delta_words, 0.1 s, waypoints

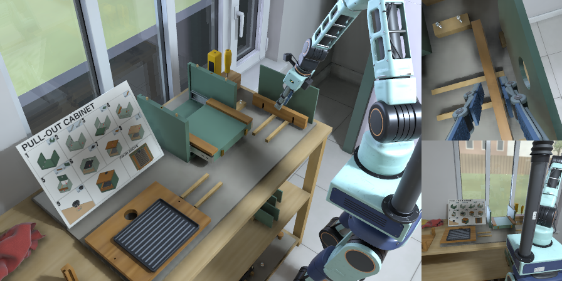R 272 1020 1313, -26 94 21, 65 1 76, 32. Base. Camera 1119, 0 68 73, 100 0 0

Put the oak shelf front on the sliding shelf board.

R left 4 down 12 away 4 tipleft 1 B501500500
